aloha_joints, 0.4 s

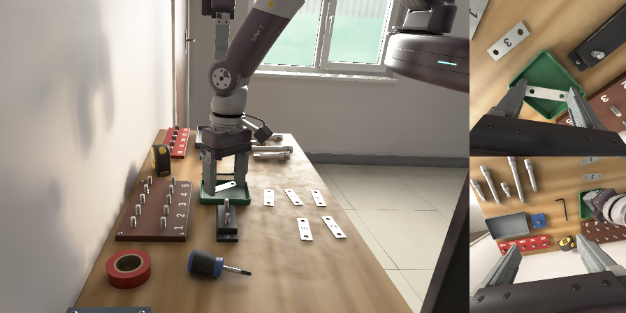R joints 3 34 12 87 0 46 -3, 510 -212 278, 0 0 -100, 0 100 0, 94. L joints -27 73 16 58 0 33 -27, 495 -30 29, -1 1 -100, 81 59 0, 69. Torso joints 826. Camera 531 609 348, -8 -93 -37, -100 6 6
[-0.469, 1.280, 0.273, 1.018, -0.006, 0.578, -0.471, 0.74, 0.049, 0.598, 0.214, 1.520, 0.000, 0.809, -0.050, 1.00, 0.826]

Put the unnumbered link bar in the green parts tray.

[-0.469, 1.318, 0.269, 0.989, -0.006, 0.570, -0.468, 0.63, 0.049, 0.598, 0.214, 1.520, 0.000, 0.809, -0.050, 1.00, 0.826]
